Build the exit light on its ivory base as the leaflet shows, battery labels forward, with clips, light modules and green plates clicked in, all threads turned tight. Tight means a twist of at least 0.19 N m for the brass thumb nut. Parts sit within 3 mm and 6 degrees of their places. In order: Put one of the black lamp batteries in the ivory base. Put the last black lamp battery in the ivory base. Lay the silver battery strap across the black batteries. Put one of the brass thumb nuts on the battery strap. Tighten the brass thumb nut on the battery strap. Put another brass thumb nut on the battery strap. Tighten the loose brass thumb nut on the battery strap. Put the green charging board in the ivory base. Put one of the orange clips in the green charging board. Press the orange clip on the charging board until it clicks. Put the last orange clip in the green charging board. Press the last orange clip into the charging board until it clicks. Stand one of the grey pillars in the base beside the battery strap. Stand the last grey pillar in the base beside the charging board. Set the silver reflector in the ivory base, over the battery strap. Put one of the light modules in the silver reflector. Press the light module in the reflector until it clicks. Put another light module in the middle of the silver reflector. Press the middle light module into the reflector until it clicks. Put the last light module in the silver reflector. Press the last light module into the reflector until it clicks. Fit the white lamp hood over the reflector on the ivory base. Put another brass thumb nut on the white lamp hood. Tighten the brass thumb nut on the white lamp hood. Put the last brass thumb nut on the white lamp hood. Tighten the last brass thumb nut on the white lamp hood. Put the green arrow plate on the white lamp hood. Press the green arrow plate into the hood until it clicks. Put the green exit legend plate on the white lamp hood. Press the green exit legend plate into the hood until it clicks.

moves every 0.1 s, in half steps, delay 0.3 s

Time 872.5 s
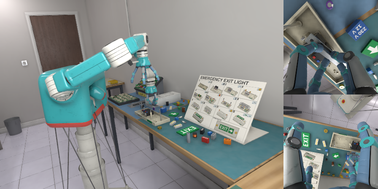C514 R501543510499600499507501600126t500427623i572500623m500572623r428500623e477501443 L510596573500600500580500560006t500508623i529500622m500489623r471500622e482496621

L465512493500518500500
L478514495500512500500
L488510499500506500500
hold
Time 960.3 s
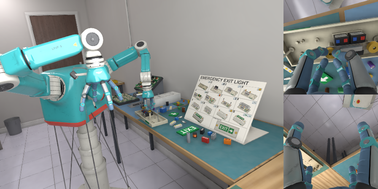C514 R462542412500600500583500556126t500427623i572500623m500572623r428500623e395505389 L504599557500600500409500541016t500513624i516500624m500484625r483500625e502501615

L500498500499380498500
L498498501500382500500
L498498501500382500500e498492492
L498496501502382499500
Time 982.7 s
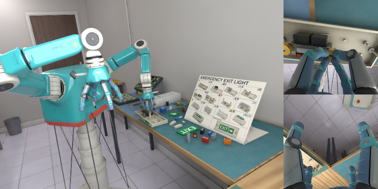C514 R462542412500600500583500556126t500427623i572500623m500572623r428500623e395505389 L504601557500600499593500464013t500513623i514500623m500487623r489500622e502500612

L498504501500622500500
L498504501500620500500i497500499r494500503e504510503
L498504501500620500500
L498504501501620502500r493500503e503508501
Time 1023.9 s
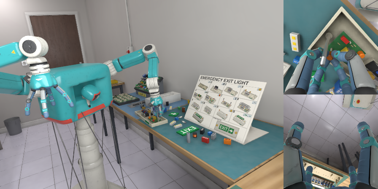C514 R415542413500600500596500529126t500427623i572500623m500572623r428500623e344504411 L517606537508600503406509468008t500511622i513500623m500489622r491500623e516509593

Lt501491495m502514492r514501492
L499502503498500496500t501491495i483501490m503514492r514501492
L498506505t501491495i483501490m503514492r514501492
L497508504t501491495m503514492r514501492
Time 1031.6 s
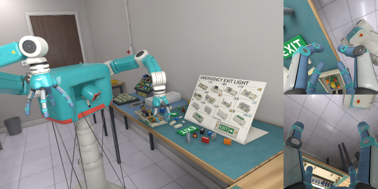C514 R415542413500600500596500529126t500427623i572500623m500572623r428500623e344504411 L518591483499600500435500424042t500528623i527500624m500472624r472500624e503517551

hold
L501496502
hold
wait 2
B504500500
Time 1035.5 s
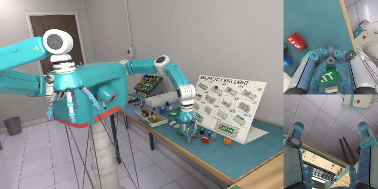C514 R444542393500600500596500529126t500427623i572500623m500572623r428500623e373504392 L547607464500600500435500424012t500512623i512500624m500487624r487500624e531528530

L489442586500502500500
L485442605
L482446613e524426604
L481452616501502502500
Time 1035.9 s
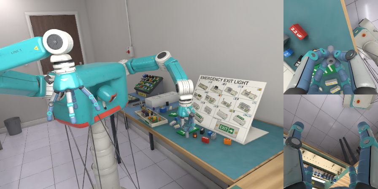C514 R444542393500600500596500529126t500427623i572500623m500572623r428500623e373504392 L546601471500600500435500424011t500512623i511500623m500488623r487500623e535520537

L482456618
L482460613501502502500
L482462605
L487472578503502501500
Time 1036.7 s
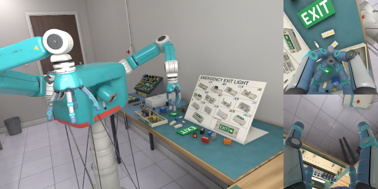C514 R444542393500600500596500529126t500427623i572500623m500572623r428500623e373504392 L540582516500600499433500426011t500512623i511500623m500488623r487500623e540497582

L498498501
R501498502 L499496503
B493500508
B479500523
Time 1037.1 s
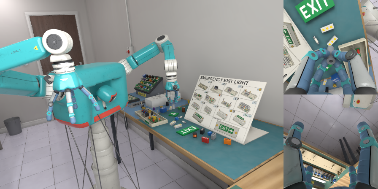C514 R444542393500600500596500529126t500427623i572500623m500572623r428500623e373504392 L539581519500600500432500426011t500512623i511500623m500488623r487500623e539497585

R494494505 Li484501491m500515492r517501490 B466499540
L492494506 B455499554
R499496503 L497498504 B448500565
B445501573
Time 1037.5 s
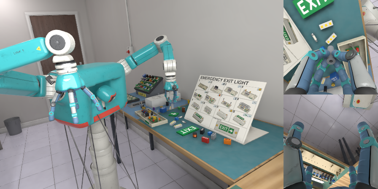C514 R445542395499600501595500532126t500427623i572500623m500572623r428500623e373504392 L537581524499600501434500424011t500512623i511500623m500488623r487500623e534497590

R503498501 B445501579
L498496501 B450502577
B459504572
B471504564
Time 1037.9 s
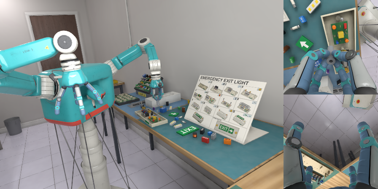C514 R443542410500600500589500545126t500427623i572500623m500572623r428500623e374504396 L516581551499600500446500416011t500512623i511500623m500488623r487500623e505497615

R502500499 B486505548
hold
R504500498 L505500497
R495498494 L499496494
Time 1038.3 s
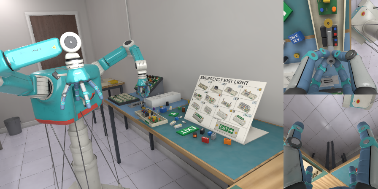C514 R442541423500600500583500556126t500427623i572500623m500572623r428500623e376504400 L496581572500600500457500410011t500512623i511500623m500488623r487500623e477497635

hold
hold
hold
hold
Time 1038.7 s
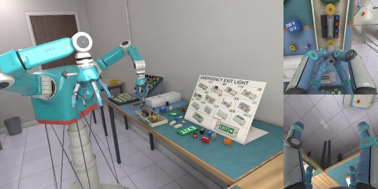C514 R448542426499600500580500560126t500427623i572500623m500572623r428500623e382504401 L495581578499600500462500407011t500512623i511500623m500488623r487500623e472497639

hold
hold
L493498521 B500500500
L485496541500502500500i484501491r517501490
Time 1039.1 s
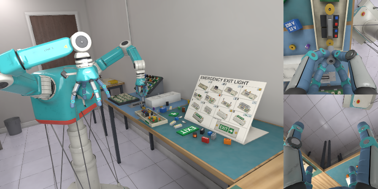C514 R448542426500600500580500560126t500427623i572500623m500572623r428500623e382504401 L494581578499600500462500407011t500512623i511500623m500488623r487500623e472497639

L482496549i484501491r517501490
L484496544499502498500i484501491r517501490
L490496525i484501491r517501490
L495498509500502500500i484501491r517501490
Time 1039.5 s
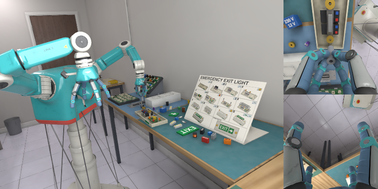C514 R448542426500600500580500560126t500427623i572500623m500572623r428500623e382504401 L493581582499600500462500408011t500512623i511500623m500488623r487500623e469497644

L498498501i484501491r517501490
Li484501491r517501490
Li484501491r517501490
L500502500501500502500i484502491r517501490
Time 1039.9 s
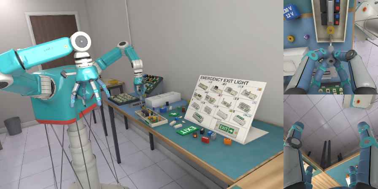C514 R448542426500600500580500560126t500427623i572500623m500572623r428500623e382504401 L491581588500600500460500408011t500512623i511500623m500488623r487500623e466497650

L502506499i484502491r517502490
L502508499501500502500i484502491r517502490
L500508500i484502491r517502490
L498508501i484502491r517502490
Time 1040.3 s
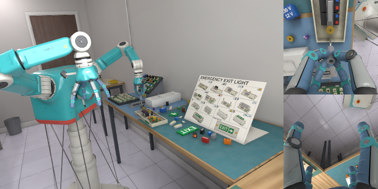C514 R448542426500600500580500560126t500427623i572500623m500572623r428500623e382504401 L491581588500600500460500408011t500512623i511500623m500488623r487500623e466497649

L498508501i484502491r517502490
L498508501i484502491r517502490
L498508501i484502491r517502490
L498506501i484502491r517502490
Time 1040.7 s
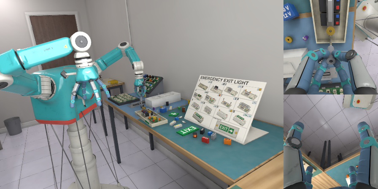C514 R448542426500600500580500560126t500427623i572500623m500572623r428500623e382504401 L491584588499600500460500408011t500512623i511500623m500488623r487500623e467498648

L498506501i484502491r517502490
L498508501i484502491r517502490
L499508498i484502491r517502490
Lt500489494i484502491r517502490
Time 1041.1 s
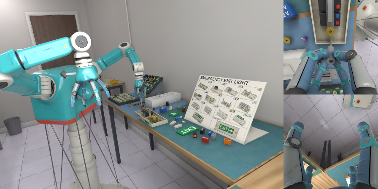C514 R448542426500600500580500560126t500427623i572500623m500572623r428500623e382504401 L491585588499600500460500408011t500512623i511500623m500488623r487500623e468499648

Li484502492r517502490
Li484502491r517502490
Li484502491r517502490
L498500501i484502491r517502490
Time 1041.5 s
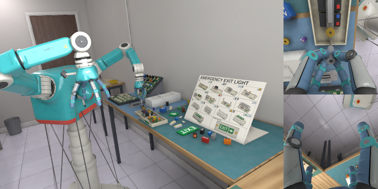C514 R448542426500600500580500560126t500427623i572500623m500572623r428500623e382504401 L491587588499600500460500408011t500512623i511500623m500488623r487500623e469500648

L498518501i484502491r517502490
L498540501i484502491r517502490e513516491
L498558501i484502491r517502490e519522484
L498564501i484502491r517502490e521526483
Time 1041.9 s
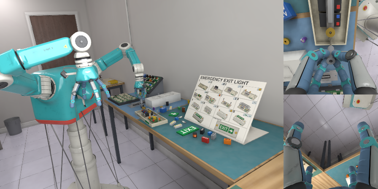C514 R448542426500600500580500560126t500427623i572500623m500572623r428500623e382504401 L491588588499600500460500408011t500512623i511500623m500488623r488500623e469500648

L498556501i484502491r517502490
L500540500i484502491r517502490
L498520501i484502491r517502490
L498504501i484502491r517502490
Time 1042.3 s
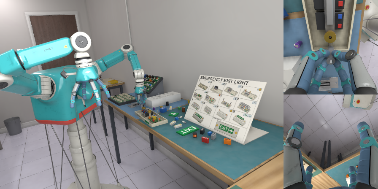C514 R448542426500600500580500560126t500427623i572500623m500572623r428500623e382505401 L491599588498600500460500408011t500512623i511500623m500488623r488500623e473505644

Li484502491r517502490
Li484502491r517502490
Lt500492495i488502493m500511494r513502492
Lt500497499i496501498m500504498r505501498
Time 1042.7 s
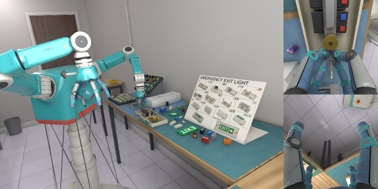C514 R448542426500600500580500560126t500427623i572500623m500572623r428500623e382505401 L491605588499600500460500408011t500512623i511500623m500488623r488500623e474508643

Lt500501500i501500500m500499500r499500500
Lt500502500i502500500m500498500r498500500
Lt500503500i503500500m500497500r497500500
Lt500504500i504500500m500496500r496500500
L500494500t500512500i513500500m500489500r489500500
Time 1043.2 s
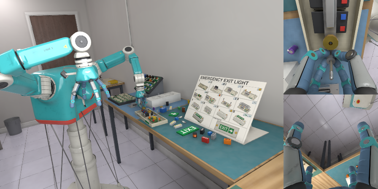C514 R448542426500600500580500560126t500427623i572500623m500572623r428500623e382505401 L491605588499600500460500408013t500513623i512500624m500486623r486500623e474508643

L500480500500496500500t500512500i513500500m500488500r488500500
L498458501500490500500
L498430501500484500500t500504500
L500408500499476498500
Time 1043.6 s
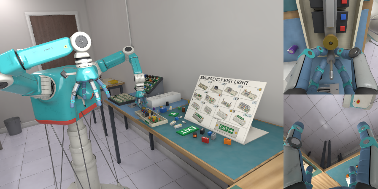C514 R448542426500600500580500560126t500427623i572500623m500572623r428500623e382505401 L491605588499600500461500408029t500522623i520500623m500479623r479500623e474508643

L503396510500466500500e461450526
L510398524500460500500
L526436557500454500500
L540482590500450500500
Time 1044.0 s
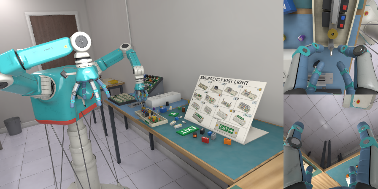C514 R448542426500600500580500560126t500427623i572500623m500572623r428500623e382505401 L491589588499600500475500403042t500528623i528500624m500472623r472500623e470502647

L548508606500448500500
L549516605502446499500e471518541
L549520603502444499500e477514529
L549520605502444499500
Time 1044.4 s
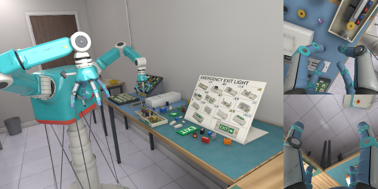C514 R448542427500600500580500560126t500427623i572500623m500572623r428500623e382505401 L498578603499600499511499401042t500528623i528500624m500472623r472500623e460498657

L548520606502446499500
L548518606502446499500
L548518606502448499500
L548518606502450499500
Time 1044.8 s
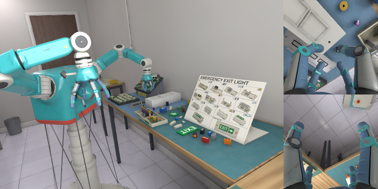C514 R448542427500600500580500560126t500427623i572500623m500572623r428500623e382505401 L510584629499600499555500416042t500528623i528500624m500472623r472500623e454503666

L549518605502452499500e517518494
L548518601501458497500e525518488
L545516596501466497500
L541514587502472499500
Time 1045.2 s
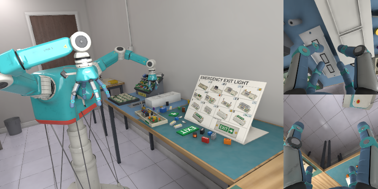C514 R448541427500600500580500560126t500427623i572500623m500572623r428500623e382504401 L521588652499600500582500443042t500528623i528500624m500472623r472500623e455507666

L530510565500480500500
L520504541500490500500
L508500521502496499500
hold
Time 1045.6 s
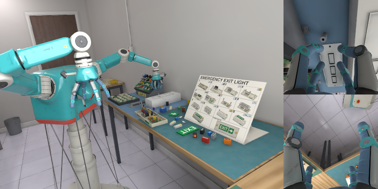C514 R448542427500600500580500560126t500427623i572500623m500572623r428500623e382504401 L528592670500600500592500462042t500528623i528500624m500472623r472500623e460512664

hold
hold
L499514503t500495500i494500500m500505500r506500500
L499534503
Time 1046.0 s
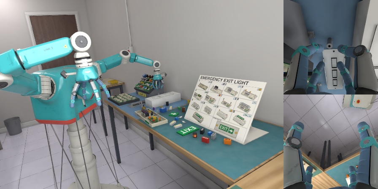C514 R448542426500600500580500560126t500427623i572500623m500572623r428500623e382504401 L530592673500600500593500464042t500528623i528500624m500472623r472500623e463515662

L499552503t500495500i494500500m500505500r506500500
L497558504t500495500i494500500m500505500r506500500
L497548504t500495500i494500500m500505500r506500500
L499530503t500495500i494500500m500505500r506500500
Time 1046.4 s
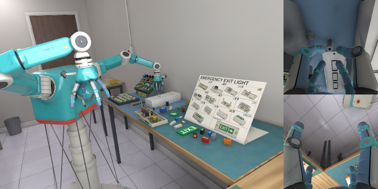C514 R448542426500600500580500560126t500427623i572500623m500572623r428500623e382504401 L530597674500600500593500464034t500523623i523500624m500476623r476500624e463517662

L498512501t500495500i494500499m500506499r506500499
Lt500495500i494500499m500506499r506500499
Lt500495500i494500500m500505500r506500500
Lt500495500i495500500m500504500r505500500
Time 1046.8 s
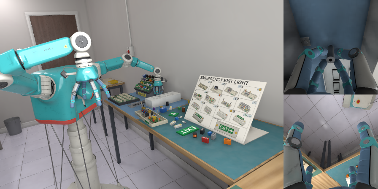C514 R448542426500600500580500560126t500427623i572500623m500572623r428500623e382504401 L530607674500600500593500464021t500517623i516500624m500482623r484500623e466523661

Lt500495500i500500499m500499500r500500499
Lt500497498i494500496m500505497r506500496
L498496501t500494496i487500493m500512494r513500493
L498478496500502500500t500491494i482500490m500519490r518500490
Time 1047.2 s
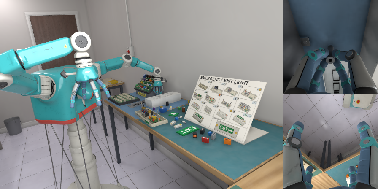C514 R448542426500600500580500560126t500427623i572500623m500572623r428500623e382504401 L530607674500600500593500464014t500513624i513500624m500485624r486500624e466523661

L497456490500506500500
L496434469500512500500
L492422444500516500500m500517491
L489428414500520500500e482444500
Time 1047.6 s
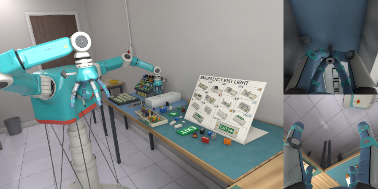C514 R448542427500600500580500560126t500427623i572500623m500572623r428500623e382504401 L530604674500600500593500463011t500511622i512500623m500486623r487500623e465522661

L486446395498524501500i484499491r517499491e491452491
L487462384498528501500
L487476377500530500500
L484484376500532500500
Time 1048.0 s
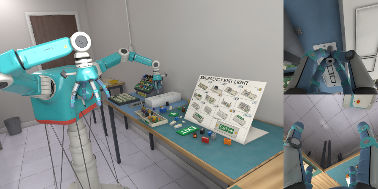C514 R448542426500600500580500560126t500427623i572500623m500572623r428500623e382505401 L529590659500600500587500451011t500511622i512500623m500486623r488500623e461511663

L485488378500532500500
L485492378500534500500e530484456
L486492376498536501500e533484448
L487492377498536501500i484499491r517499490e534490443
